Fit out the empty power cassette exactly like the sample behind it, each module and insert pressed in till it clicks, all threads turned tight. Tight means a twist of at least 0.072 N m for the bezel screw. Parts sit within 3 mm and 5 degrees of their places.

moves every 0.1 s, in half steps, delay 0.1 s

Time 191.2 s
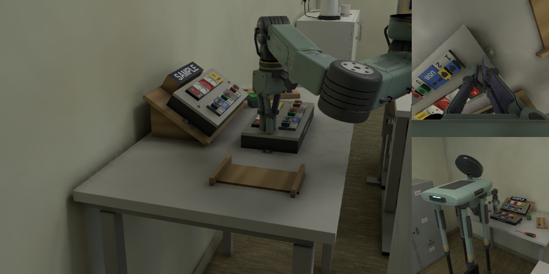C521 R538604538499600500418499443008e561559453

hold
hold
R500500500500492500500
R498498499500452500500
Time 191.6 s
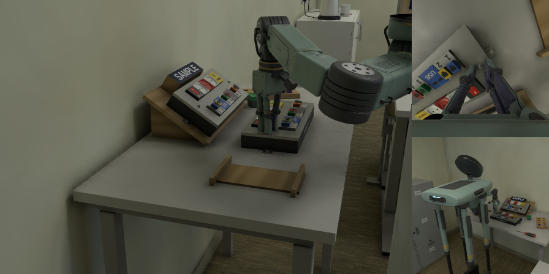C521 R538604538500600500418500443018e562559452

R497498497500410500500
R497498495500388500500
R498498492500380500500
R498498492500378500500
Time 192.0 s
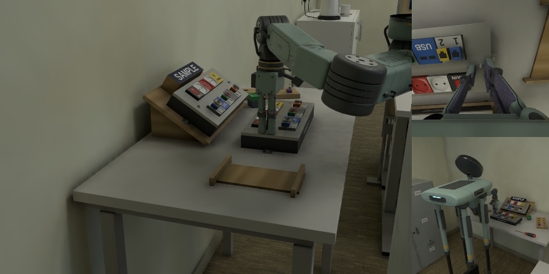C521 R537604538499600500468500405018e563556452

R500498494500376500500
R500500494500378500500
R502500493502380499500
R505500495502378499500
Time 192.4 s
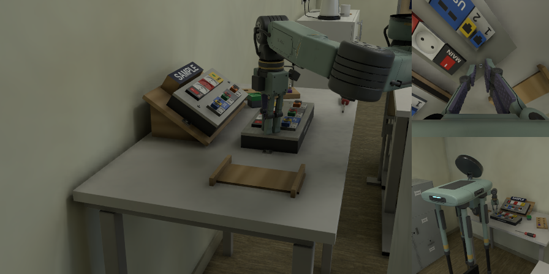C521 R537604536500600499555500417018e565549451

R505500497500380500500
R505500497500378500500
R508500498500380500500
R508500500500376500500
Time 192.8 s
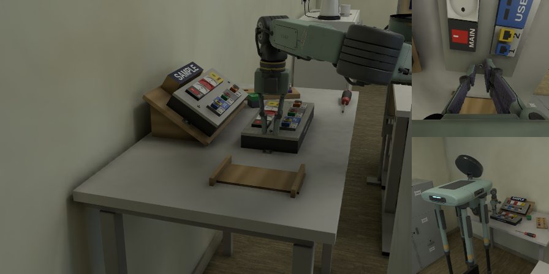C521 R538604535500600500599500489018e568542450

R507500502500378500500
R505500503500378500500
R505500503501378502500e505480505
R503502505501382502500e501494502
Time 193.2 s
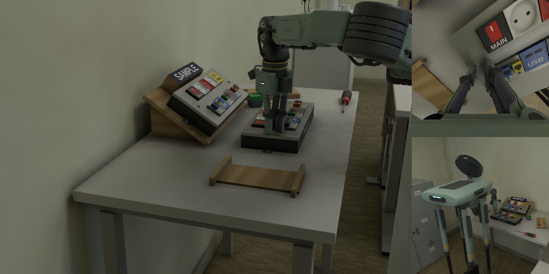C521 R540604536500600500571500570018e570533451

R503502505500392500482
R501502504500434500500
hold
hold
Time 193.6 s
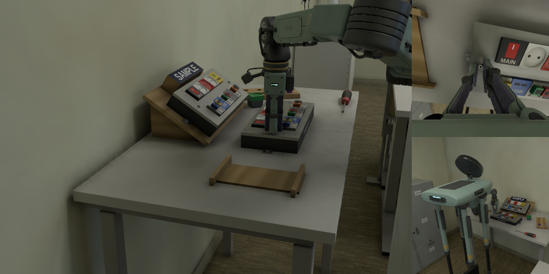C521 R540604537500600500516501599009e570530453

hold
hold
R499500498500508500500
R499500496500546500500
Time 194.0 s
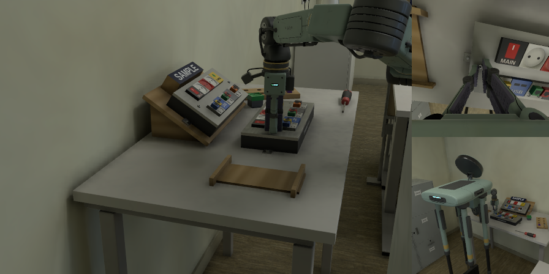C521 R540604537500600500517500599008e570530453

R498500494500590500500
R497500495499614498500e491546488
R495500495499618498500
R495500495500620500500
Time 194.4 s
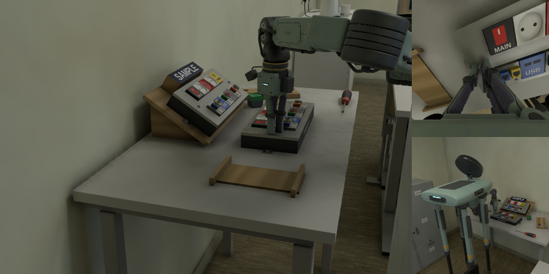C521 R540604536500600500573500568008e569536451

R493500498500622500500
R493500498500624500500
R492500500500622500500
R492500502500624500500
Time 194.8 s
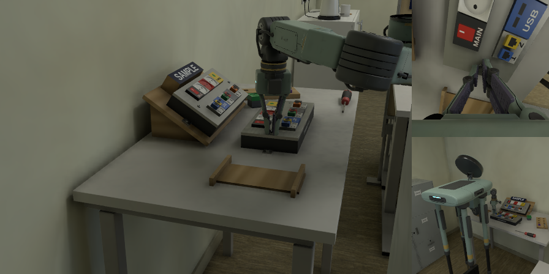C521 R539604536500600500599500486008e567545450

R493500504500622500500
R495500503500622500500
R495500505500622500500
R498500507500622500500
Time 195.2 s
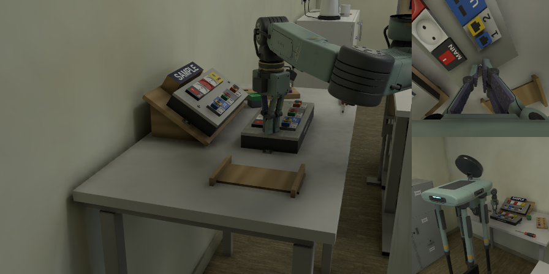C521 R537604536500600500551500414008e565551450

R498500507500620500500
R500500506500620500500e495502503
R502500506502620499500e499494502
R502500506502616499500
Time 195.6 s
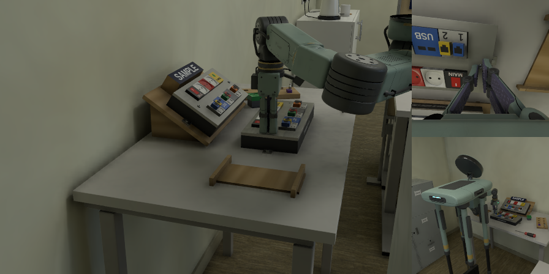C521 R537605538500600499465499406008e563555452

R503500505500606500500
R503500503500566500500
R501500502
hold
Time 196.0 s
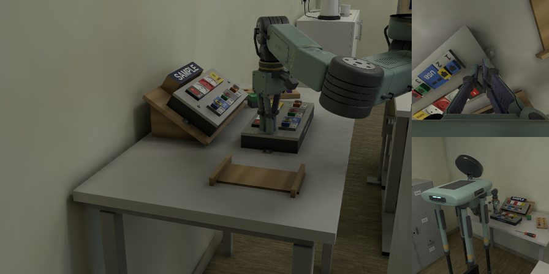C521 R538605538500600500418500443008e562557452

hold
R500500500500500500510
R500500500500500500509
hold
hold
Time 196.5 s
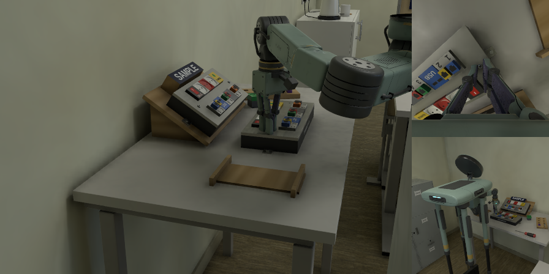C521 R538604538500600499418500443013e562557452

R500500500500474500500
R498498499500430500500
R497498495500398500500
R496498493501384502500
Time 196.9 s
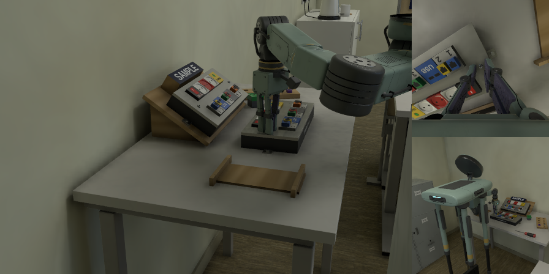C521 R538604538500600500433500426017e562555452

R496498493501378502500
R498498494500378500500
R500500494500378500500
R502500493500380500500
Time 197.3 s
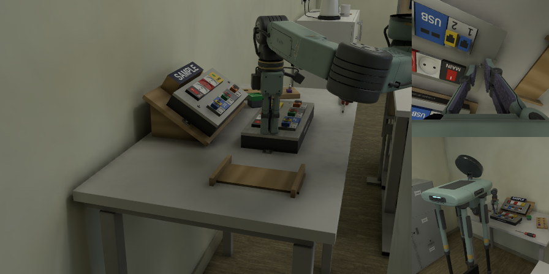C521 R537604537500600500513500401017e564549451

R505500495502380501500
R505500495501378502500
R505500497500378500500
R506498498502380499500
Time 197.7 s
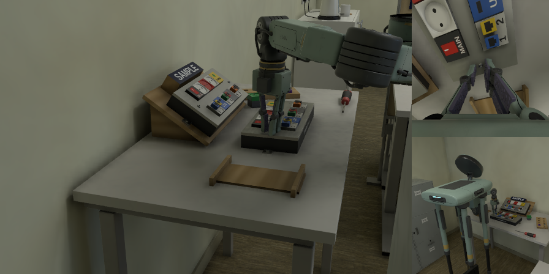C521 R538604535499600500586500448017e568542450

R508500500500380500500
R508500500500376500500
R507500502500376500500e509472504
R505500503500378500500e502492501
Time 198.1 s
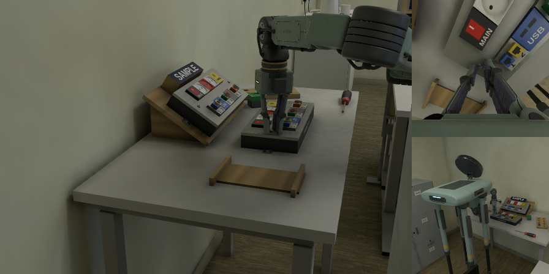C521 R539604535500600499594500533017e570534451

R503502505500382500500e499490504
R503502505501384502500e496506501
R503502503501410502483
R501502502502456499500
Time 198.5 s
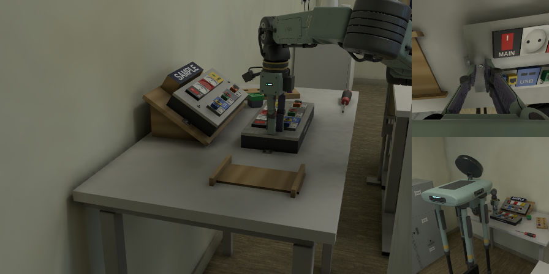C521 R540604536500600499535501594017e570532452

hold
hold
hold
hold
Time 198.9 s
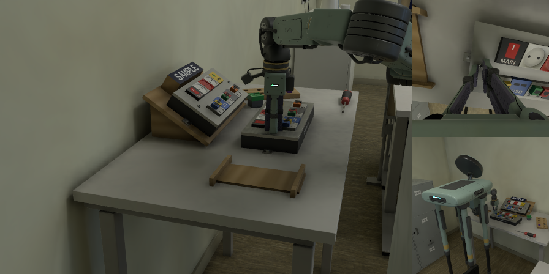C521 R540604537500600500516500599008e570532452

R499500498498526501500
R498500494498570501500
R497500495500604500500e491544490
R494500493500616500500
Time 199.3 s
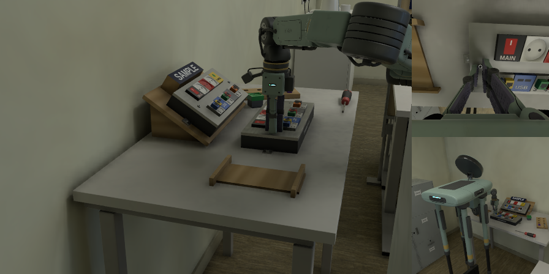C521 R540605536500600500539500592008e570535451

R495500495500620500500
R493500496500622500500
R493500498500622500500
R492500500500622500500
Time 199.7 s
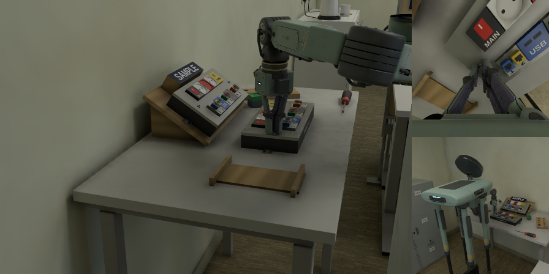C521 R539605535500600500595500530008e568544450

R492500502500620500500
R492500502500622500500
R495500503500622500500
R495500505501620502500
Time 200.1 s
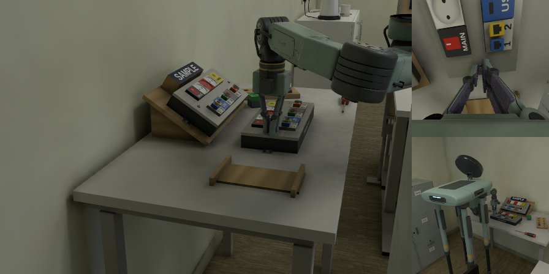C521 R538605536501600500583500445008e566550450

R497500505501622502500
R498500507500624500500
R500500506500620500500e495494505
R502500506500620500500
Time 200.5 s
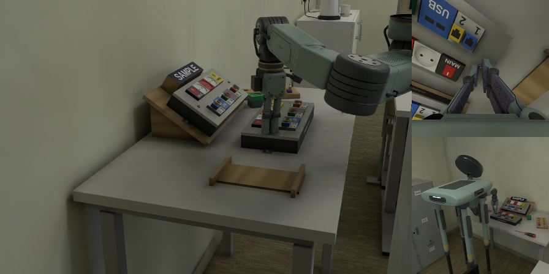C521 R537605537500600500509500400008e563556451

R503500505500620500500
R503500505500616500500
R503500503500590500500
R502500501500544500500
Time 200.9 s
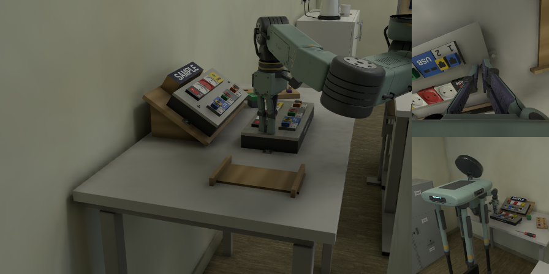C521 R538605538500600500430500429008e562557452

hold
hold
R500500500500500500510
hold
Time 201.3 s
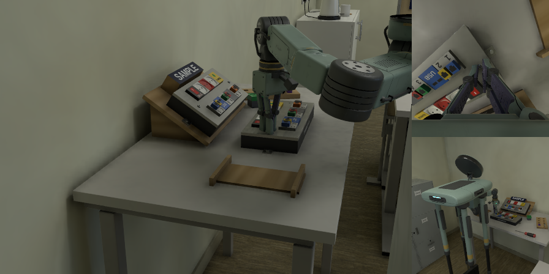C521 R538605538500600500417500444008e562558452

hold
hold
R500502500500492500500
R498500499500452500500
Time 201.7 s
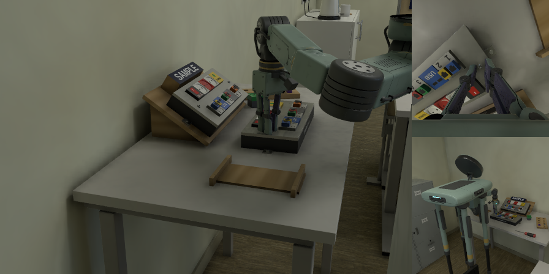C521 R538604538500600500417500444017e562558452

R497498497500410500500
R497498495500388500500
R498498494500380500500
R498498494500378500500
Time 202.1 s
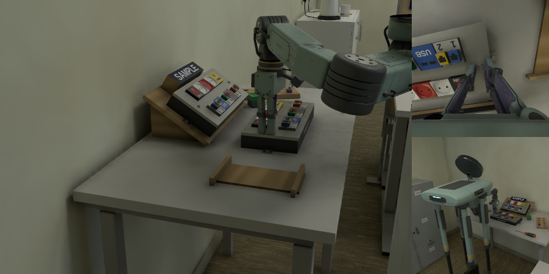C521 R537604538500600500459500409018e563555452

R498500494502378499500
R500500494500380500500
R502500493500380500500
R505500495501378502500
